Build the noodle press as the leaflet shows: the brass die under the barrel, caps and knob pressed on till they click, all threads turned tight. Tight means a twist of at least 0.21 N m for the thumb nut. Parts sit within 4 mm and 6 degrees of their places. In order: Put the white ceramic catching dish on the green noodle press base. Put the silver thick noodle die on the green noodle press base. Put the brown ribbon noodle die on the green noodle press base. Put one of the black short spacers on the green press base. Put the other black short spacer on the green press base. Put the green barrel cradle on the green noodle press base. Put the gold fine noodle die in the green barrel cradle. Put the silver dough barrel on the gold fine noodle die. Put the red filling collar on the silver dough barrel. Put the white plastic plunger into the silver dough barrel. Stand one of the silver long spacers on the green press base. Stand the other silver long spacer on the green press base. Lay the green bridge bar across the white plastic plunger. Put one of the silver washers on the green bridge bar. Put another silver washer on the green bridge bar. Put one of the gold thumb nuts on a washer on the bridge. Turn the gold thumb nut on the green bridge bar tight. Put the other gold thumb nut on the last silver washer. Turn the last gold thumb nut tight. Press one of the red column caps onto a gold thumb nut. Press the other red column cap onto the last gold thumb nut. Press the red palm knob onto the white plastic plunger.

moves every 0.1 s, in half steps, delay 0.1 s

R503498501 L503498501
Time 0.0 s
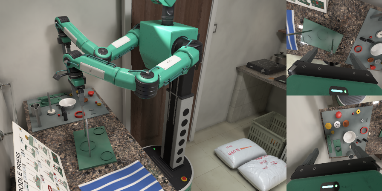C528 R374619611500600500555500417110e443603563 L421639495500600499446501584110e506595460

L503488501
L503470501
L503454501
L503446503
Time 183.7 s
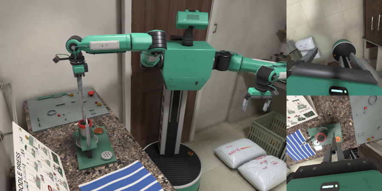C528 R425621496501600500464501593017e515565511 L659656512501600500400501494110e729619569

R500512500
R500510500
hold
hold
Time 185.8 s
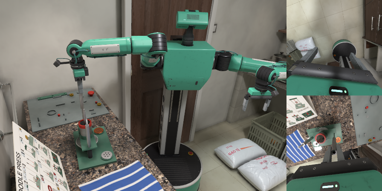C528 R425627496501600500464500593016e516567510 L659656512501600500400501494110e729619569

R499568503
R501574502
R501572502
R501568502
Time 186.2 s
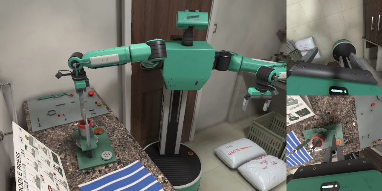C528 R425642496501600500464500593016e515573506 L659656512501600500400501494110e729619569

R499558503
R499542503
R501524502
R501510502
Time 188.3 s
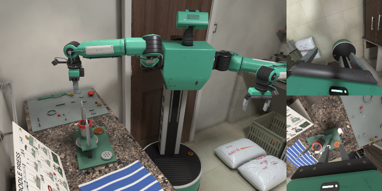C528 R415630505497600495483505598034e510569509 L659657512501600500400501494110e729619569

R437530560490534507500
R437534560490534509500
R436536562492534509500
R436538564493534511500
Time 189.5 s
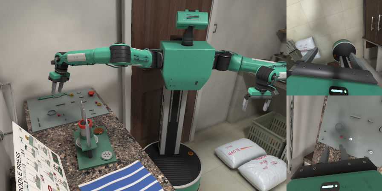C528 R372654544469595493553524581034e473581511 L659656512501600500400501494110e729619569

R436536568500534513500
R436536568500532515500
R435538567502532514500
R436538568502534512500
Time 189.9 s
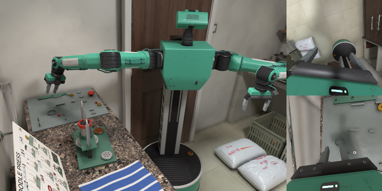C528 R358663558459591501569530565034e460590514 L659656512501600500400501494110e729619569

R434536571502534514500
R436536570504534513500
R436536570504534513500
R436538570506534513500
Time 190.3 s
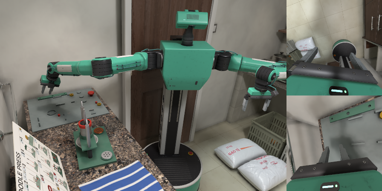C528 R343671573453587515581535546034e448602520 L659656512501600500400501494110e729619569

R436536570505532511500
R438536570505532511500
R443534566507530510500
R451528557507526508500
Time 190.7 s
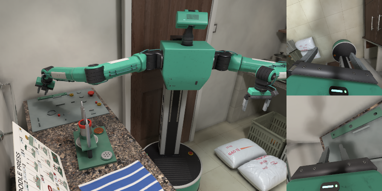C528 R327681590453582533588541525034e435619532 L659656512501600500400501494110e729619569

R460522546504522507500
R473516534504516505500
R484508522503510503500
hold
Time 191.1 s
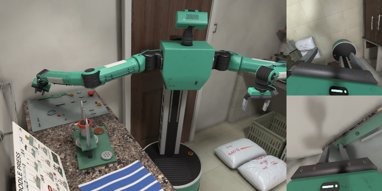C528 R320686597455579542589543514034e429627540 L659656512501600500400501494110e729619569

R501498504
hold
hold
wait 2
R504496501
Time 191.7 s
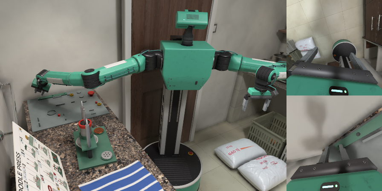C528 R320686598455579542589543514034e429627540 L659656512501600500400501494110e729619569

hold
hold
hold
R501498502500500500466
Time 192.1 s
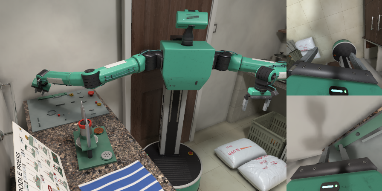C528 R320686597455579542589543514034e429627540 L659656512501600500400501494110e729619569

hold
hold
R503496503
hold
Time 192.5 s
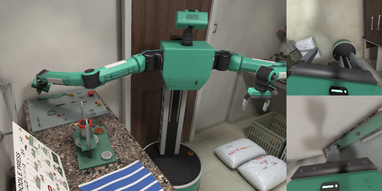C528 R320686597455579542589543514000e429627540 L659656512501600500400501494110e729619569

hold
hold
R501500502
R499504504
R498506507
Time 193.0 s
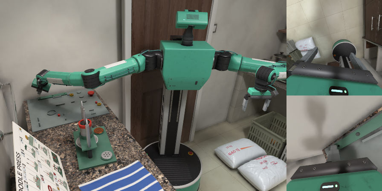C528 R320686597455579542589543514000e429627540 L659656512501600500400501494110e729619569

R498508507
R497508505
R497508505
R498506507
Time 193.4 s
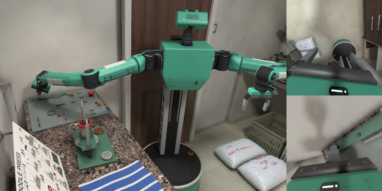C528 R319688598455579542589543514000e428629541 L659656512501600500400501494110e729619569

R498506507
R500506506
R500508506
R497508505
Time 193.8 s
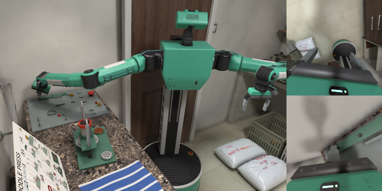C528 R318691599455579542589543514000e428630543 L659656512501600500400501494110e729619569

R497508505
R499508504
R499508504
R501506504
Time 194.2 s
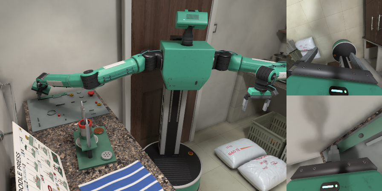C528 R318693600455579542589543514000e427631544 L659656512501600500400501494110e729619569

R503506501
R503508501
R501508502
R501506502
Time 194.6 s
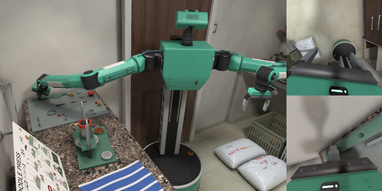C528 R318695600455579542589543514000e427632544 L659656512501600500400501494110e729619569

R503498501
hold
R501498502
hold
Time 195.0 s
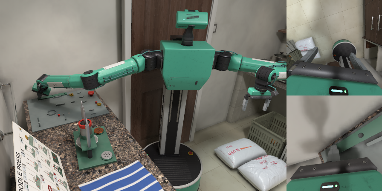C528 R318695600455579542589543514000e427632545 L659656512501600500400501494110e729619569

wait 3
R501498491
R500498475
R501500462
R501500456
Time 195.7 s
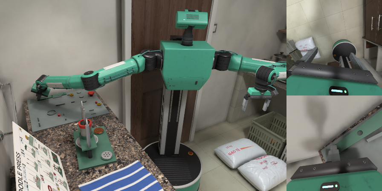C528 R317695595455579542589543514000e428633543 L659656512501600500400501494110e729619569

R500500454
R500500454
R500502454
R500502454
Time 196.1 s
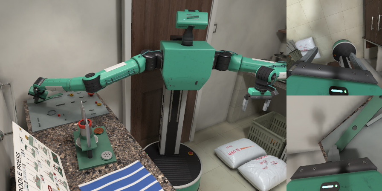C528 R317695586455579542589544514000e430634540 L659656512501600500400501494110e729619569

R499502456
R500502460
R500500475
R500500492
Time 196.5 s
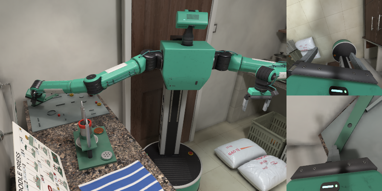C528 R317695577455578542589544514000e432635538 L659656512501600500400501494110e729619569

hold
hold
R503482501
R503468503496502499500
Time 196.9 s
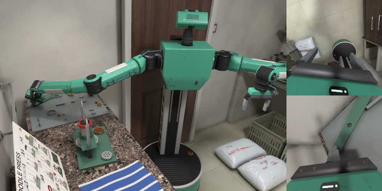C528 R317694576455579542589543514000e432635538 L659656512501600500400501494110e729619569

R508470512492510494500
R512482519489516491500
R516490524484520488500
R519494526481524487500
